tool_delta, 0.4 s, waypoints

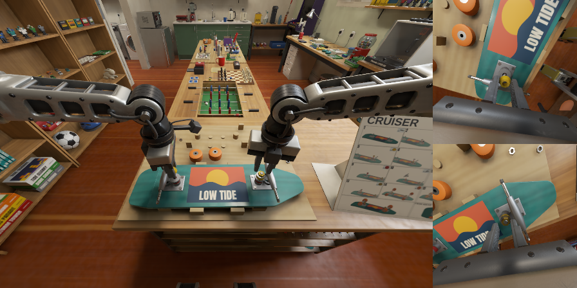R 137 351 250, 0 100 0, 98 0 -22, 25. L -130 350 246, 0 100 0, 14 0 -99, 24. Base. Head 0 45. Camera 474, 0 71 71, 100 0 0

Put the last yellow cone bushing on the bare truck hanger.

R500500501500500499500 L499500514500500516496 B500500500 E499500
